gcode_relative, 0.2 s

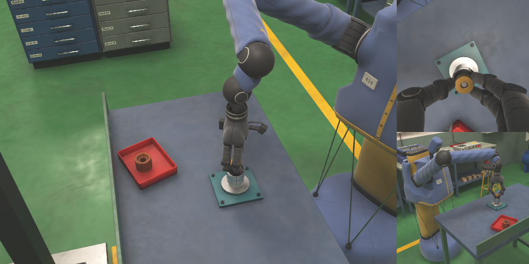R 790 -32 979, 0 0 -100, 79 61 0, 26, tips 0 -25 176, 15 24 177, -15 24 177. Base. Camera 1359 667 1886, -40 -64 -66, -82 57 -5

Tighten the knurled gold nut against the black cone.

G91 G1 X-0.4 Y0.8 Z0.1 A-0.1 B0.0 C-19.5 S11.4
